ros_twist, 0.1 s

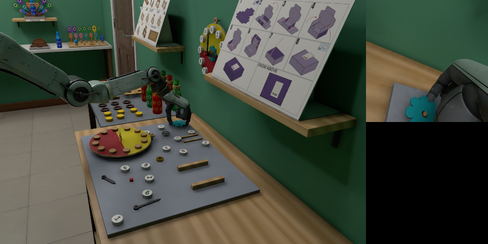R 780 -288 35, 0 0 -100, 53 -85 0, 35, tips 20 19 148, 19 93 150, 8 52 83, -13 49 74. Base. Camera -303 -932 610, 79 45 -42, 51 -86 2

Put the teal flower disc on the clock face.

twist: {linear: {x: 0.000, y: 0.000, z: 0.004}, angular: {x: 0.00, y: 0.00, z: 0.00}}
gripper: {position: 0.021}
thumb: {thumb_x: 0.000, thumb_y: 0.000, thumb_z: 0.000}
index: {index_x: 0.000, index_y: 0.000, index_z: 0.000}
middle: {middle_x: 0.000, middle_y: 0.000, middle_z: 0.000}
ring: {ring_x: 0.000, ring_y: 0.000, ring_z: 0.000}
cmd_vel: {linear: {x: 0.000, y: 0.000}, angular: {z: 0.00}}
